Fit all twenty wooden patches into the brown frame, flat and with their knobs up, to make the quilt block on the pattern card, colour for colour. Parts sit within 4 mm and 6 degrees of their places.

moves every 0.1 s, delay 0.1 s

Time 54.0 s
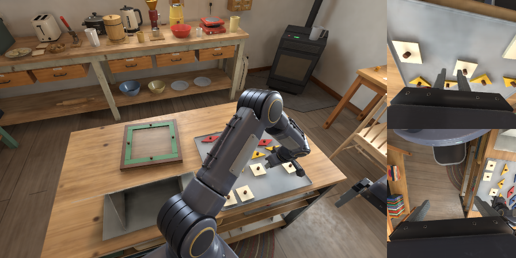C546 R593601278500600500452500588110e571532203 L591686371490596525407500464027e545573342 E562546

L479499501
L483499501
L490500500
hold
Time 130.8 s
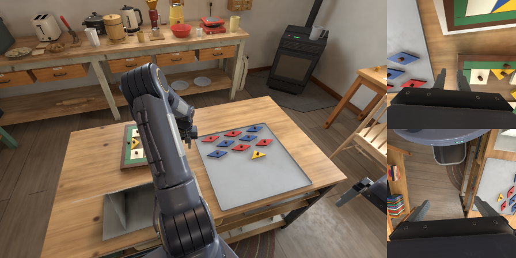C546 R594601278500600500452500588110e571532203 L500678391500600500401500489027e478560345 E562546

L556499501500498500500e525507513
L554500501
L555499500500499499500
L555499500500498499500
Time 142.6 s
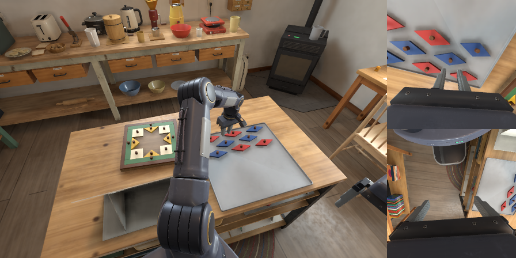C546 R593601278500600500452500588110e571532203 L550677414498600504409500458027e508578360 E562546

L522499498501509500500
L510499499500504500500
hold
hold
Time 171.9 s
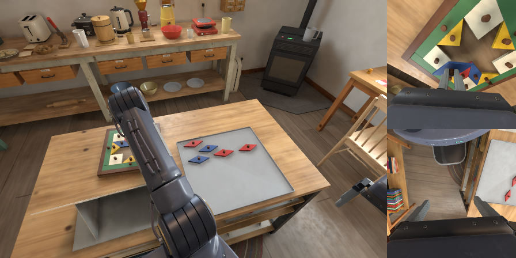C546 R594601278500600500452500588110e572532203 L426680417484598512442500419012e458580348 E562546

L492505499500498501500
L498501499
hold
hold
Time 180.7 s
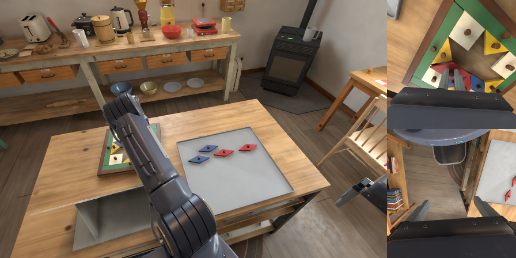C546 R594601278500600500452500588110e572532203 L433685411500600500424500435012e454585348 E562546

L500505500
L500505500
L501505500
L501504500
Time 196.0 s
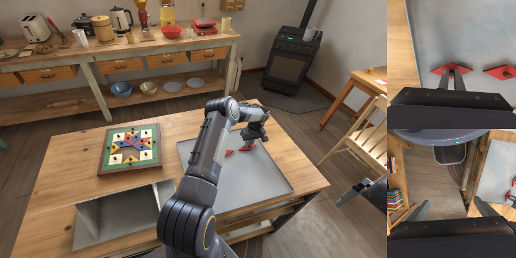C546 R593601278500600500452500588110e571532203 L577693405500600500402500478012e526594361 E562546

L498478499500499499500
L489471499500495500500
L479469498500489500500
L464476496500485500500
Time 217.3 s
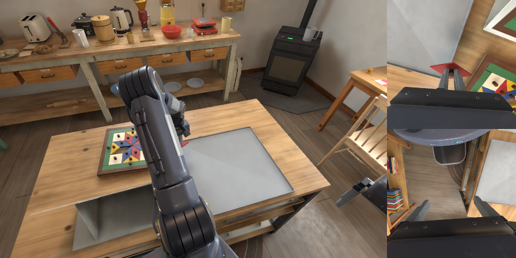C546 R594601278500600500452500588110e571532203 L478677396500600500414500450012e469562343 E562546

L445500499500496500500
L445499499500496500500
L446499499500496500500e477510493
L445500500501496501500e476512493
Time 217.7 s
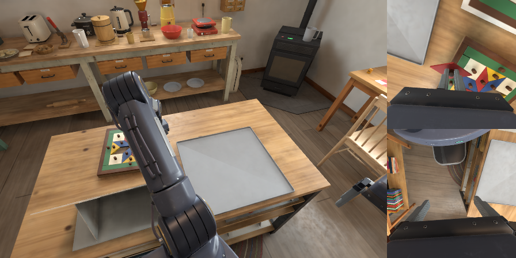C546 R594601278500600500452500588110e572532203 L454677396500600500417500445012e460565340 E562546

L445500500501496501500
L445499500500496500500
L444500499500496500500
L447502499500496500500
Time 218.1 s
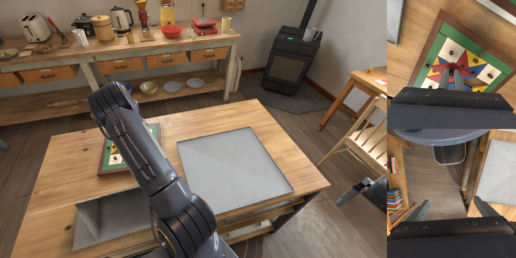C546 R594601278500600500452500588110e572532203 L430677396500600500420500440012e451572338 E562546

L452504499500496500500
L462505500
L475507500501498501500
L485509499
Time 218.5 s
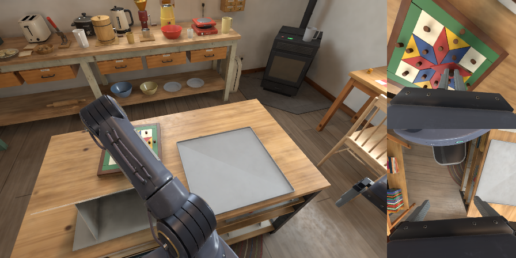C546 R594601278500600500452500588110e572532203 L412679396500600500423500436012e445581338 E562546

L493505499
hold
hold
hold
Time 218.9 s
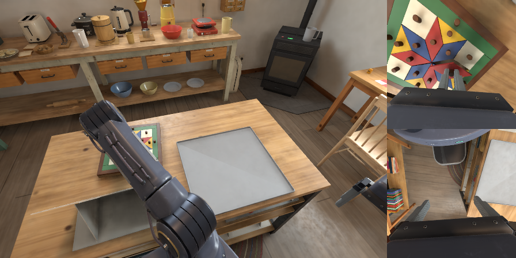C546 R594601278500600500452500588110e572532203 L409681396500600500424500435012e444583338 E562546

hold
hold
L501500500
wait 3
L500504498
L500509498
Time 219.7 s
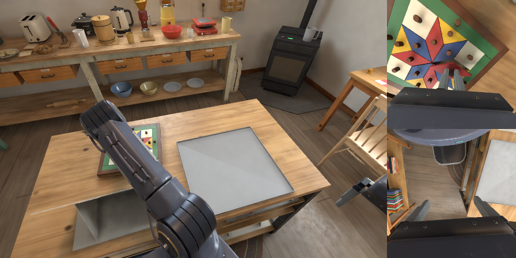C546 R594601278500600500452500588110e572532203 L409682396500600501424500435012e444583338 E562546

L500510498
L500507499500500500500
L501506499
L500506500
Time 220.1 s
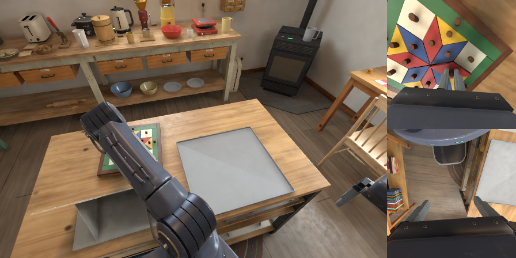C546 R594601278500600500452500588110e572532203 L409686396500600500424500435012e443586339 E562546

L499505499
L499504499
L500503499
L500503499
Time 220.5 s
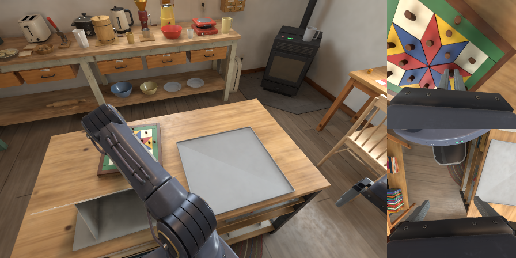C546 R594601278500600500452500588110e572532203 L409688396500600500424500435012e443587339 E562546

hold
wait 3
L500500499500500500515
hold
hold
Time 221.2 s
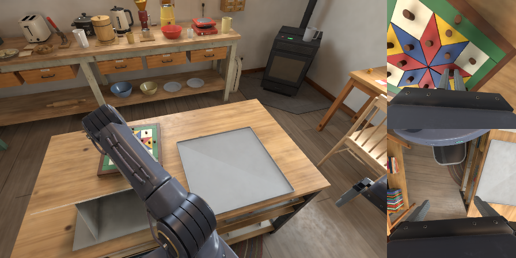C546 R594601278500600500452500588110e572532203 L409689396500600500424500435012e443587339 E562546

hold
hold
hold
L500495500
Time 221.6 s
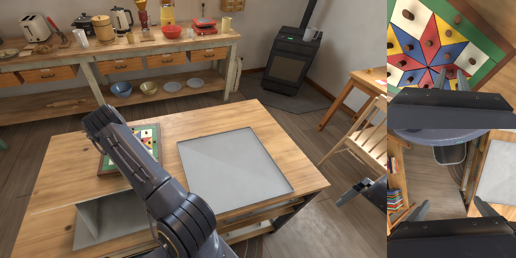C546 R594601278500600500452500588110e572532203 L409689395500600500424500435027e443587339 E562546

L500486500
L502476499e501485494
L506468498
L513464496
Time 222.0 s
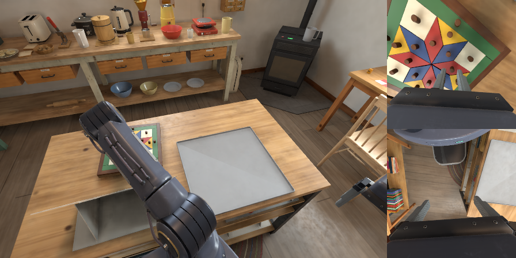C546 R594601278500600500452500588110e572532203 L410680395500600500424500435027e444581337 E562546

L523462495
L531465493
L536469492
L539473492
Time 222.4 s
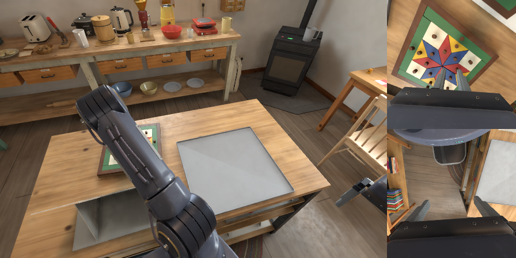C546 R594601278500600500452500588110e572532203 L423665393499600500424500435027e452565333 E562546

L542476491
L543479491
L543481491e520477489
L543483491
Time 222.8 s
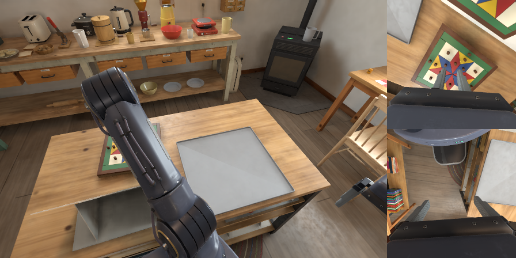C546 R594601278500600500452500588110e572532203 L441655390499600501424500435027e462553328 E562546

L543484490
L544485491
L545486491
L540489491
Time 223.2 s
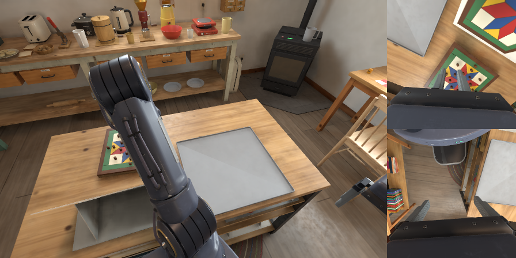C546 R594601278500600500452500588110e572532203 L461649386499600501424500435027e472544323 E562546

L532491493
L521494496
L509497498
L501499499
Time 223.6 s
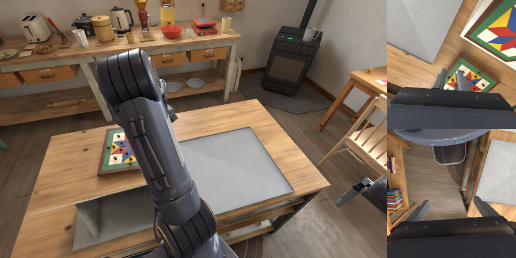C546 R594601278500600500452500588110e571532203 L471646384499600500424500435027e476542321 E562546

hold
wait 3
L498500499
hold
hold
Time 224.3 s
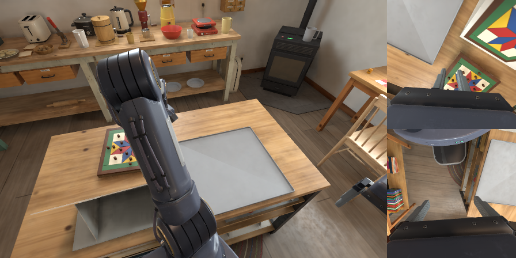C546 R594601278500600500452500588110e572532203 L471646384500600500424500435027e476542321 E562546

hold
hold
hold
hold
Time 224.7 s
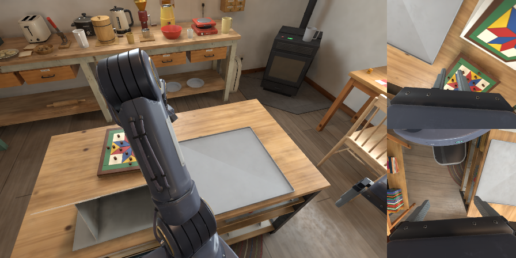C546 R594601278500600500452500588110e571532203 L471646384500600500424500435027e476542321 E562546

hold
hold
hold
hold
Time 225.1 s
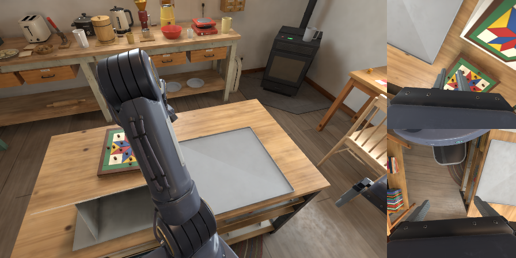C546 R594601278500600500452500588110e572532203 L471646384500600500424500435027e476542321 E562546

done
